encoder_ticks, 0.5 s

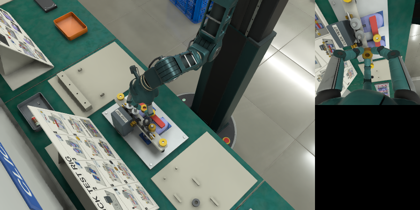R joints -10 2 119 -32 -95 -135, 416 4 159, 0 1 -100, -71 71 0, 21, tips 0 -19 151, 16 9 152, -17 10 152. Torso joints 797. Base. Camera 732 405 1051, -35 -37 -86, -76 65 3
1929,2073,3399,1687,970,515,21,0,-19,151,16,9,152,-17,10,152,797,0,0,2048

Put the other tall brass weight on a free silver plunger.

2016,2084,3354,1728,1038,465,6,0,-8,146,1,1,144,-2,1,144,797,0,0,2048
